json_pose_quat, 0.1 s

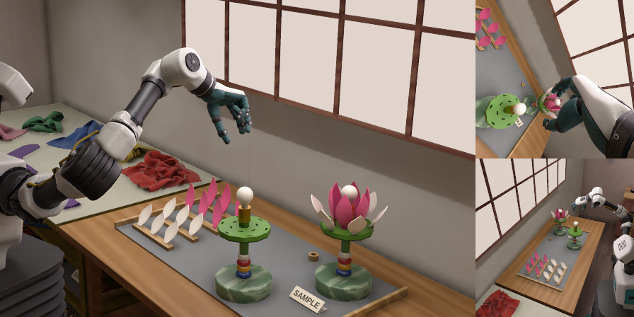R 373 -557 430, 9 -40 -91, 100 3 8, 60, tips 15 9 124, 24 84 125, 6 84 125, -10 40 66, -21 39 60. Base. Camera -904 -1471 915, 77 55 -33, 58 -81 1
{"arm": {"position": [0.373, -0.557, 0.430], "rotation": [0.176, 0.687, 0.696, -0.113], "gripper": 0.060, "thumb": [0.015, 0.009, 0.124], "index": [0.024, 0.084, 0.125], "middle": [0.006, 0.084, 0.125], "ring": [-0.010, 0.040, 0.066], "little": [-0.021, 0.039, 0.060]}, "base": [0.000, 0.000, 0.000]}

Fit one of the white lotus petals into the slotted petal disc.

{"arm": {"position": [0.374, -0.559, 0.430], "rotation": [0.175, 0.694, 0.690, -0.113], "thumb": [0.014, 0.009, 0.124], "ring": [-0.010, 0.040, 0.065]}}
